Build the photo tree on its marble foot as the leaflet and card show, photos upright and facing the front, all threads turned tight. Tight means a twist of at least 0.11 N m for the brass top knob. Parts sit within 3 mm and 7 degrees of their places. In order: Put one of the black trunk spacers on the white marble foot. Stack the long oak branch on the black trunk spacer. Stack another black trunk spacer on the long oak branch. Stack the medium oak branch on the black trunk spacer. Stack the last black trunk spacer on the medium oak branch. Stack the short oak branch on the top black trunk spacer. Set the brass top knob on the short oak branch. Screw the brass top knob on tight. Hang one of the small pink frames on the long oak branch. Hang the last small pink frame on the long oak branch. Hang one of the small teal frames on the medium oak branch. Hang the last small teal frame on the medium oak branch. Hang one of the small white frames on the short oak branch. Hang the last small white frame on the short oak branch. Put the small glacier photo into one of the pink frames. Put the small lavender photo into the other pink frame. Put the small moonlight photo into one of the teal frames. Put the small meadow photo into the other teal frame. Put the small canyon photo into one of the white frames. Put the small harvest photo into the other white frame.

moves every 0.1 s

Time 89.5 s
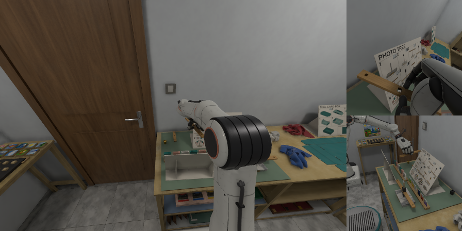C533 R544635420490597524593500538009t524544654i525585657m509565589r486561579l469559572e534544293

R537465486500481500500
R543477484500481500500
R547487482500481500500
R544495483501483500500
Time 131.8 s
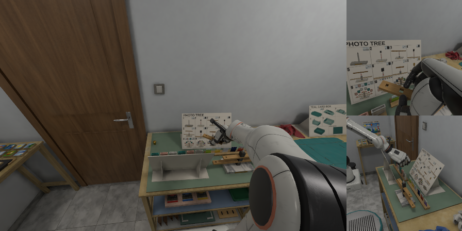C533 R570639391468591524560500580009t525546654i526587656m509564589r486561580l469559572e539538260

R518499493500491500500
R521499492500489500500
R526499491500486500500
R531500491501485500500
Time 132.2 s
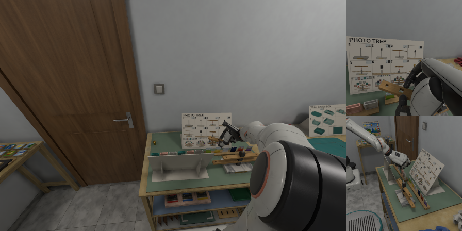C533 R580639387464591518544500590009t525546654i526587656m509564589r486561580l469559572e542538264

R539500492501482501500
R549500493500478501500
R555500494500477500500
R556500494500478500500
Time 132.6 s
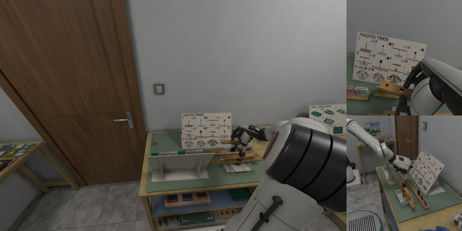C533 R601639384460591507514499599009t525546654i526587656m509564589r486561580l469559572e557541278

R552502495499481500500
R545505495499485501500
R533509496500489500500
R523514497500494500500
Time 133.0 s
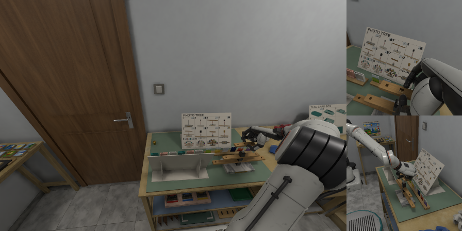C533 R619642382459591498492499600009t525546654i526587656m509564589r486561580l469559572e575551289

R510511498
R503504499
R499499499500500499500t502515494
Rt501510496i501489495m500500499r500501499l500501500
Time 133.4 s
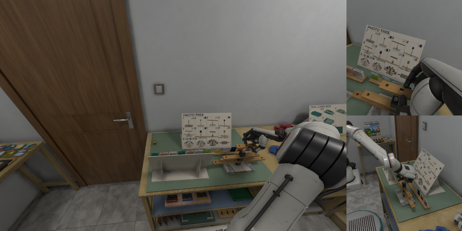C533 R622644382459591497492499600009t525546654i525587656m509564589r486561580l469559572e579554291

Rt501506498i501493498
hold
R498499500i501493497
R497499500
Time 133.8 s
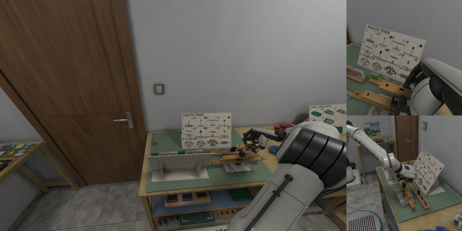C533 R621644382459591497492500600009t525545654i525587657m509564588r486562579l468560572e579554291

R497499500
hold
hold
hold
R497501496500500501500
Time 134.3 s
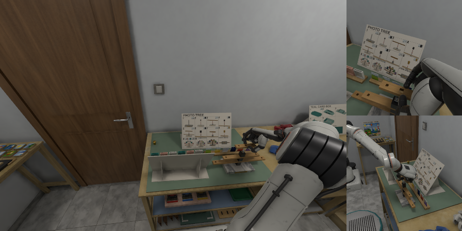C533 R621644382459591497492500600009t525545654i525587656m509564588r486562579l468560572e578553290

R495504493501500501500
R495507493501500501500
R496509495
R498510497
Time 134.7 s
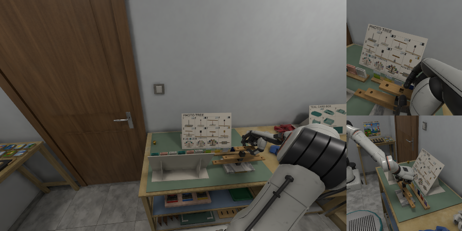C533 R619648380458591498492499600009t525545654i525587656m509564588r486562579l468560572e578553290

R499511499
R500510499
R500507499
R499503500
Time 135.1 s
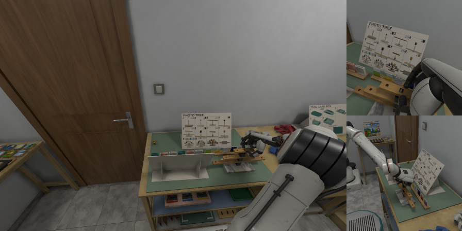C533 R619652380458591498492499600009t525545654i525587656m509564588r486562579l468560572e580554291

R498502500
hold
R498500499
R499500498
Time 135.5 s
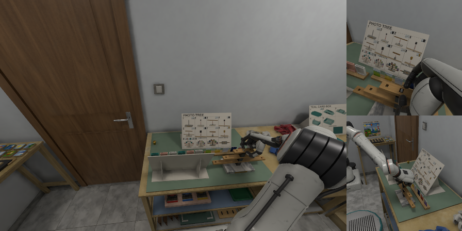C533 R619653380458591498492499600009t525545654i525587656m509564588r486562579l468560572e580554291

R499501498
R500501499
R500501499t500508497i501491496m500500501
R499502499t500507498i501492497
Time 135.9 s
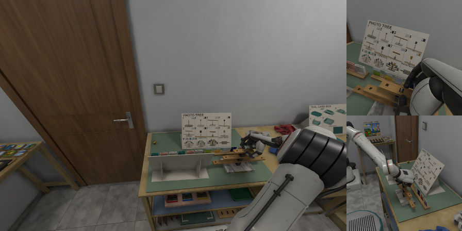C533 R619654380458591498492499600009t525545654i525587656m509564589r486562579l468560572e580554291

R499503499
hold
hold
hold
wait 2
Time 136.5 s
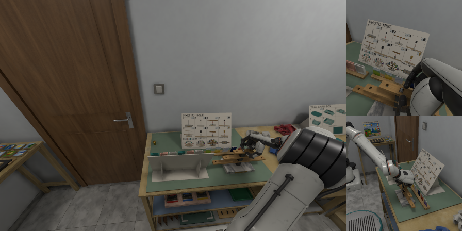C533 R619654380458591498492499600009t525545655i525587657m509564589r486562579l468560572e580555291

R499500500
R499501500
hold
R499500499
hold
R499501499t501508497
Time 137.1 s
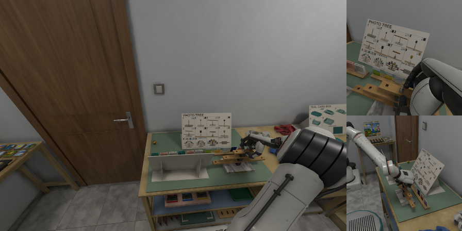C533 R619655380458591498492499600009t525545654i525587656m509564589r486562579l468560572e580555291

Rt501509496i502490495
Rt501511496i502489495
Rt501512495i502487494
Rt501514494i503486493
Rt501511496i502489495
R499500499t500504499i500496499
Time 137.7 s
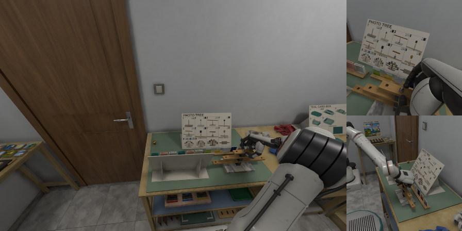C533 R619655380458591498492499600009t525545654i525587656m509564589r486562579l468560572e580555291

R499499499t500499500i499500500
Rt500498500i500501500
Rt500498500i500502500
Rt500498500i500502500
Rt499494500i499507500m500499502r500499502l500499502
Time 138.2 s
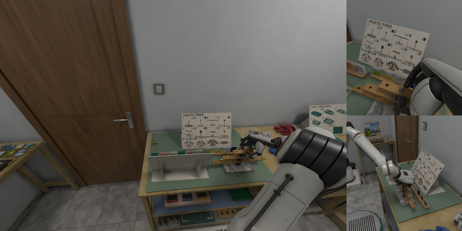C533 R619655380458591498492499600012t525543654i525589657m509564589r486562579l468560572e580555291

R500496499t499492501i499508500m500499508l501496504
R501492500t499495500m500497511r500497508l501498504
R502487500m500498510r500498505l501499506
R502485500m499500508r500498509l501499505
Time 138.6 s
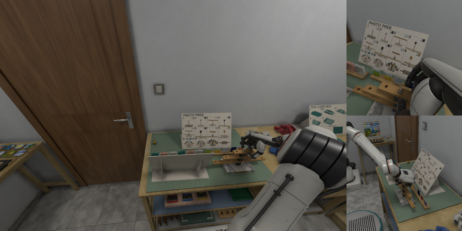C533 R620652380458591498492499600022t524536654i524597657m509561600r486559586l469557577e580554291

R501490499r500499507l500499503
Rr500499506l500500502
Rm500500501l501500502
Rm500500501l501500502
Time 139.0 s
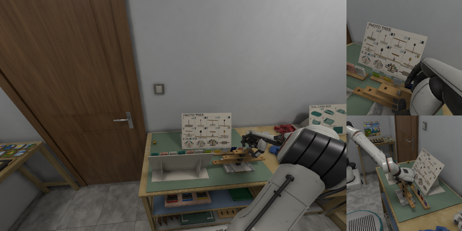C533 R621650380458591498492499600022t524536654i524597657m509562605r486557593l469556582e580554290

R500498500r500500501l500500502
R501495500l500500502
R501493499
R500494499l501499501
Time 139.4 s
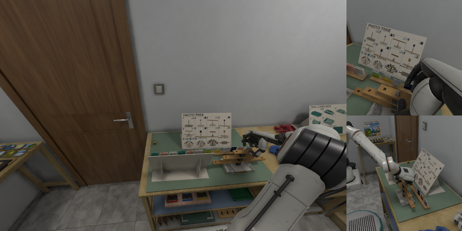C533 R621648380458591498492499600022t524536654i524597657m509562605r486557594l469556584e580554290

Rl501499501
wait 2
Rt500499502i500502503m500500502
Rt501491511i499512513m499501515
Rt500478521i502530521m498513545
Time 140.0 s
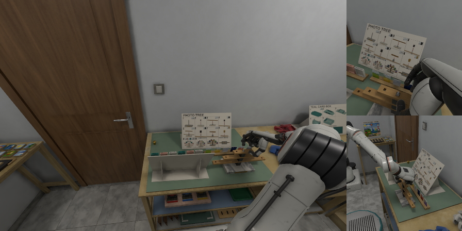C533 R621648380458591498492499600032t524530662i523606667m508561616r486557594l470555584e580554290

Rt499461519i504542516m499553565
Rt500461509i508534505m501582552
Rt498473500i508514500m502571524
Ri506506499m502536503
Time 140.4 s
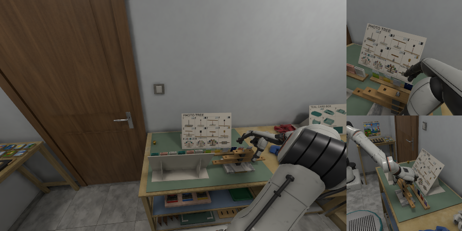C533 R621648380458591498492499600136t523487676i532646678m508644678r486557594l470555584e580554290

Rt498495499m501511500
hold
Rt500506501i500498500m500498500
R495492495500500499500t500512502i500493501m500491500
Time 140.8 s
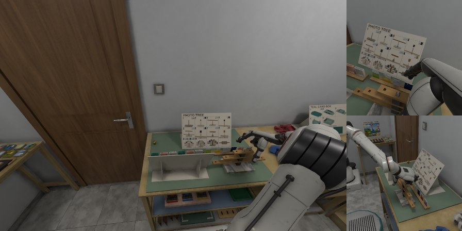C533 R621648380458591498492499600135t521489676i533644679m509647678r486557594l470555584e580554290

R488484490500501498500t500513501i500489500m500489500
R476483493500502498500t500512500m500488500
R463488499500502498500t500510500m500488500
R453494506500503497500t500511500i501495499m500488500
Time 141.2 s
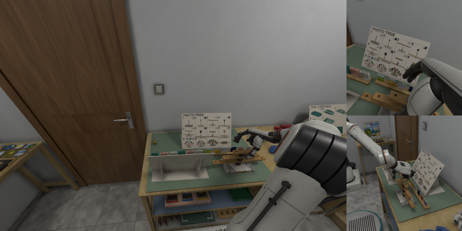C533 R609642378461592499495499600107t521504677i533635678m509631678r486557594l470555584e570547285

R447496510500504497500t500512500i500489500m500488500
R447498510500504497500t500510500i500488500m500488500
R447499511500504496500t500509500i500488500m500488500
R448499511500504496500t500509500i500488500m500488500
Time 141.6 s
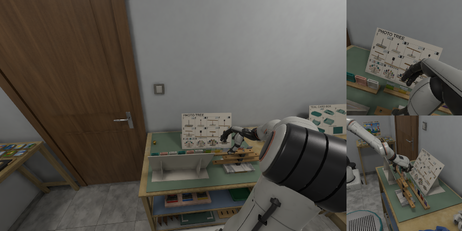C533 R586642383466594501501499600079t522517677i534619678m509615678r486557594l470555584e555541278

R447499511500504496500t500509500i500488500m500488500
R447499511500504496500t500509500i500488500m500488500
R447499511501505496500t500509500i500488500m500489500
R447499511501505496500t500509500i500489500m500494500
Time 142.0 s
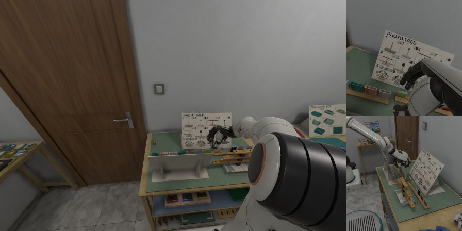C533 R563642388472596503509500600052t521528677i534603678m509600678r486557594l470555584e544538270

R448499511500505496500t500508500i500495500m500496500
R451498511500505496500t500504500i500496500
R453499510500504496500t500500499i500499500
R457499509500504497500t500504499i500496499m500497499r500500498l500500499
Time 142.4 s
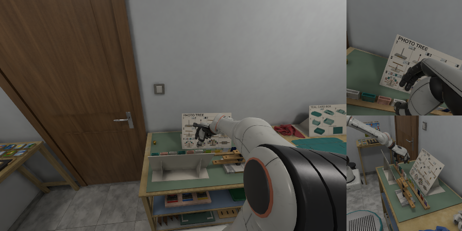C533 R542642393479598504516500599044t522533676i534598678m509598678r486557594l470555584e540538265

R459499509500504497500t500501500i500499500m500500499r499500500l500500501
R461498509500504497500m500501500
R460499509500504497500r500500501l500500501
R460500509500504497500i500501500
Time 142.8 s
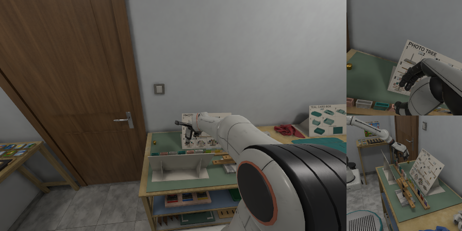C533 R524642397485599504522499598042t521535677i534598678m509598678r486557594l470555585e539538266

R458501511500504497500
R456505514499505497500
R455510519499505497500
R456515523499504497500
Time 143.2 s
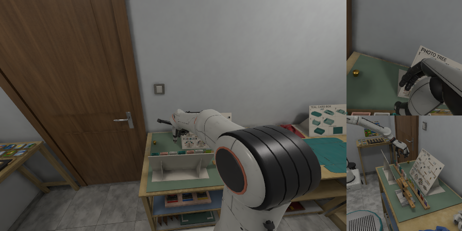C533 R505645404490599503529500596042t521535677i534598678m509598678r486557594l470555585e535539276

R457518526499504497500
R460520527500505497500
R461522527500504497500
R461523527500504497500
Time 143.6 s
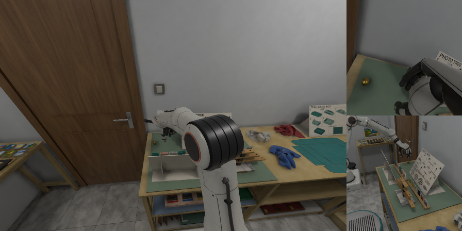C533 R487655416496600501535500594042t521535677i534598678m509598678r486557594l470555585e524546295

R462522527500504497500
R465521526500503498500
R468521523500502498500
R474522518500502499500
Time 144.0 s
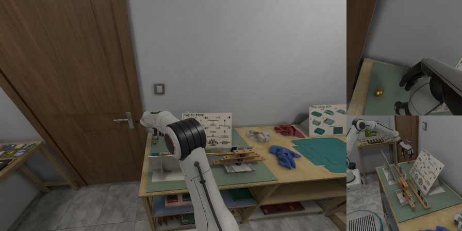C533 R473664426500600500540500592042t521535677i534598678m509598678r486557594l470555585e511559310

R481521513
R489519509501501500500
R494514504
R498507501
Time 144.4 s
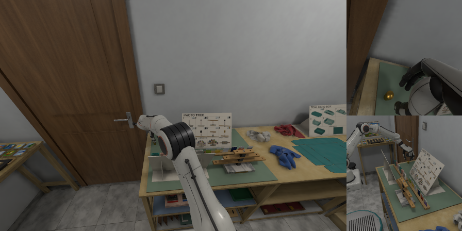C533 R466673430501600499541500591042t521535677i534598678m509598678r486557594l470555585e506567316

R500501500
hold
hold
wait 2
R503498499
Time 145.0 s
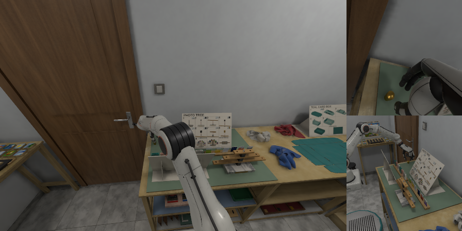C533 R466673430501600500541500591042t521535677i534598678m509598678r486557594l470555585e506568317

hold
hold
R502499499
hold
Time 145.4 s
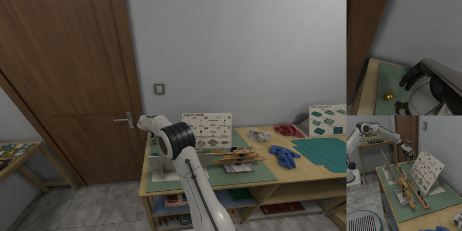C533 R467673430501600500541500591042t521535677i534598678m509598678r486557594l470555585e506567317

hold
R497507499
R493514500500500501500
R490519502
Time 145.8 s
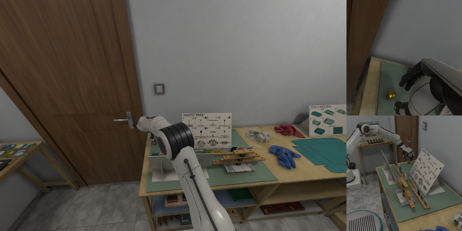C533 R465677430500600500541500591042t521535677i534598678m509598678r486557594l470555585e505569318

R490517503t500503500i500497500m500497500
R493515502t500505500i500495500m500495500
R496509502t500505500i500495500m500495500
R498504501t500505500i500495500m500495500
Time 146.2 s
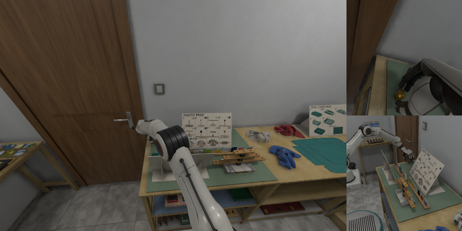C533 R461683432500600500541500591034t522539677i534594678m509594678r486557594l470555585e502574321

Rt500504500i500495500m500495500
Rt500504500i500495500m500495500
Rt500499500i500495500m500495500
Ri500495500m500495500
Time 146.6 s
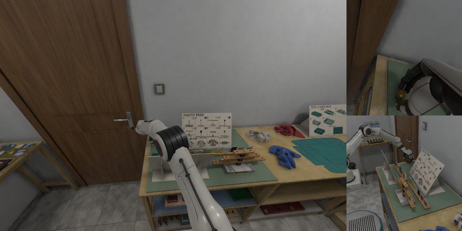C533 R461684432500600500541500591025t522542677i534588678m509588678r486557594l470555585e502575321

Ri500495500m500495500
Ri500495500m500495500
Ri500499500m500495500
Rt500503499i500499499m500499499
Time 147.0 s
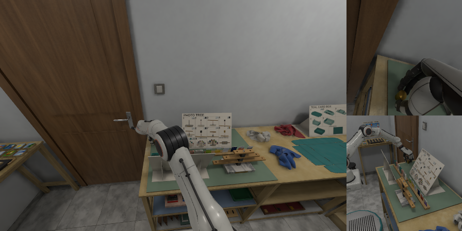C533 R461684432500600500541500591022t521539677i534583678m509582679r486557594l470555585e502575321

Rt500511498i499496499m500498498r500500498l501501498
R502497498t501513497i499495498m500496497r500500496l501501496
R508488497t501513497i499494498m500494498r500500496
R516480494t501513497i499493498r500500496l501501496
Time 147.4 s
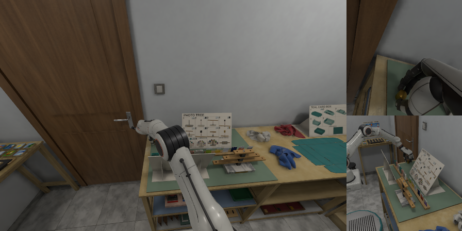C533 R462682431500600500541500591019t521542676i534583678m509583678r486557591l470556582e503573320

R529478489500502500500t501515496i499492497m499493497r500500496l501501496
R542480485500503500500t502516496i498492497m499492496r500500496
R549482482500504500500t502518495i498491497r500501496l500501497
R550484481500504500500r500501496l500501497
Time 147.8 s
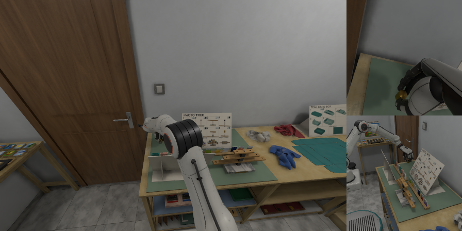C533 R476674427500600501544499590018t521543676i534583678m508582677r486557587l470557578e512561313

R551485481499504500500r500501496l500501497
R551485482499505500500r499501496l500501497
R551484482499505500500
R551484481499505499500r499502498l500501498
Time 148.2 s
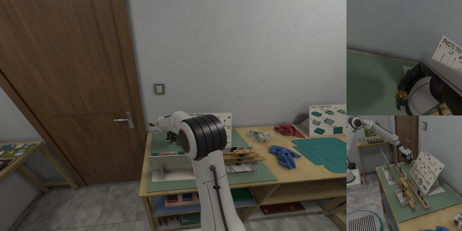C533 R501667418499600501551500586018t521543676i534583678m508582677r486559581l469559573e522551303

R550485482499505499500
R552485481499506499500
R552484481500506499500r500502499
R551484481500506499500
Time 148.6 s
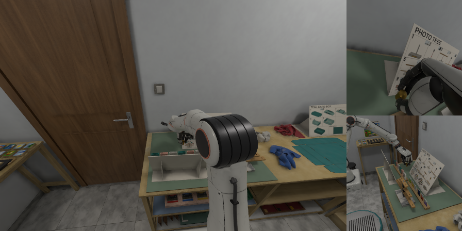C533 R523661410499600501557499582018t521543676i534583678m508582677r486560580l469560572e531545293

R550485482499506499500
R551485482499506499500
R551484481500506500500
R550484481500506500500
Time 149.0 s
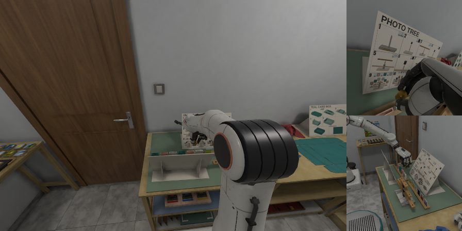C533 R545654403499600502565500576018t521543676i534583678m508582677r486561580l469560572e537541283

R550485482499506499500
R550485482499506499500
R550485482500506499500
R551485481500506499500
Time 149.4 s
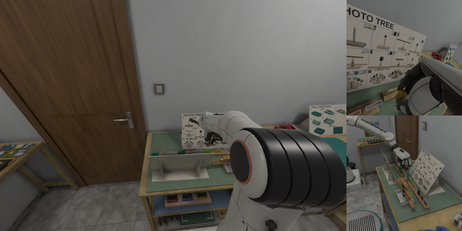C533 R568648395499600502571500570018t521543676i534583678m508582677r486561580l469560572e541539275

R550485482499506499500
R550484482499505499500
R550484482500505499500
R550484482500505498500
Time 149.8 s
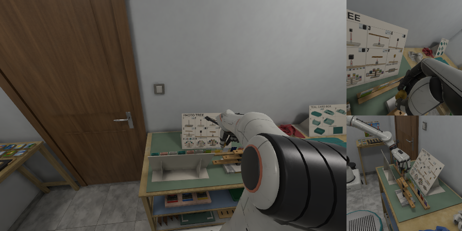C533 R587643388498600501576500565018t521543676i534583678m508582677r486561580l469560572e542538270

R550485482500505498500
R550485482500504499500
R547487483500504499500
R541492485500503499500
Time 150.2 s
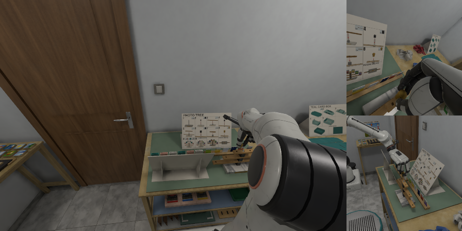C533 R612636380499600502580500560018t521543676i534583678m508582677r486561580l469560572e544538268

R531501488499502499500
R521507492
R510507496
Ri498490496
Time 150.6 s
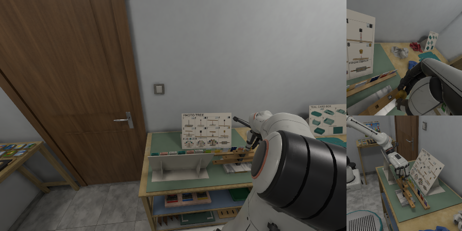C533 R622638376499600501581500558018t521543676i534583678m508582677r486561580l469560572e546539270

hold
hold
hold
R499499500
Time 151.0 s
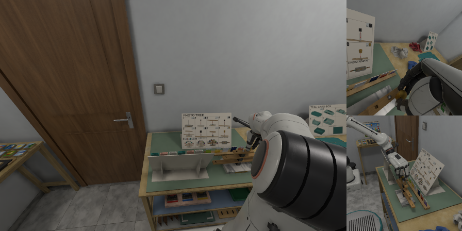C533 R622638376500600501581500558018t521543676i534582677m508582677r486561580l469560572e546539270

R498500500
R498500500
hold
hold
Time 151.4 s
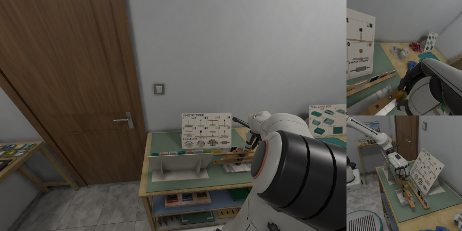C533 R622638376500600501581500558018t521543676i534582677m508582677r486561580l469560572e546539270

R495501503501501499500
R490502507
R490503507
R494502505
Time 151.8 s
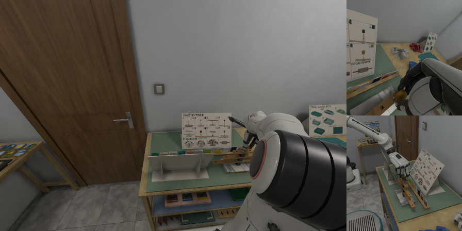C533 R619639379501600502582498557018t521543676i534582677m508582677r486561580l469560572e546539271

R496502503
hold
R500502499
R500503499
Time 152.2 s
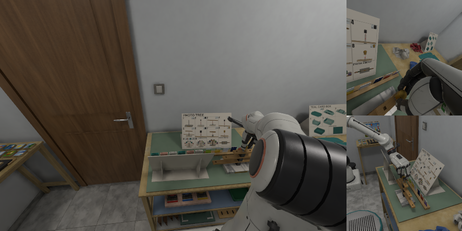C533 R618640380501600502582498558018t521543676i534582677m508582677r486561580l469560572e546539272

R500504499
R500503499
R500502499
hold
